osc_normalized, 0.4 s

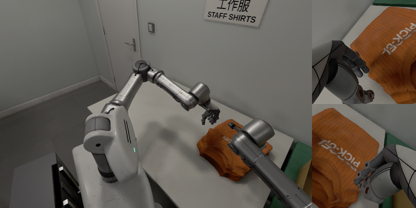R 594 -126 167, -16 0 -99, 99 0 -16, 0, tips 19 50 129, 29 54 135, 6 48 132, -11 55 131. L 610 107 167, -12 1 -99, -97 20 12, 37, tips 14 -24 134, 25 -77 136, 6 -77 135, -11 -78 132. Base. Camera 52 -257 792, 40 67 -63, 85 -53 -2

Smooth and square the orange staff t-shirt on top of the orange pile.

[-0.003, -0.056, 0.006, -0.004, 0.034, 0.001, 1.00, -0.024, -0.103, 0.036, 0.013, 0.064, 0.028, 0.000, 0.030, 0.008, 0.000, 0.000, 0.000, -0.058, -0.151, -0.001, 0.027, 0.085, 0.170, 0.29, 0.000, 0.000, 0.000, 0.000, 0.000, 0.000, 0.000, 0.000, 0.000, 0.000, 0.000, 0.000, 0.000, 0.000, 0.000]
